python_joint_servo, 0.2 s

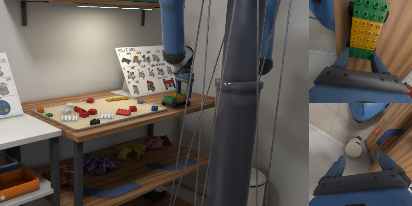R joints 20 -14 122 0 -107 0, 323 -303 115, 0 0 -100, 34 94 0, 94. L joints -35 17 74 0 -91 -31, 454 -47 51, 0 0 -100, 92 40 0, 62. Torso joints 815. Base. Camera -1282 786 487, 90 -35 -25, -35 -94 4
right.servo_j([0.345, -0.249, 2.121, 0.001, -1.874, -0.001])
right.gripper.move(0.094)
left.servo_j([-0.610, 0.296, 1.298, -0.001, -1.595, -0.547])
left.gripper.move(0.062)
torso.move(0.815)
base.move(0.000, 0.000, 0.000)

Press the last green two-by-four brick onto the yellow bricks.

right.servo_j([0.345, -0.249, 2.127, 0.001, -1.879, -0.002])
left.servo_j([-0.610, 0.281, 1.324, -0.003, -1.603, -0.547])
left.gripper.move(0.072)
torso.move(0.814)
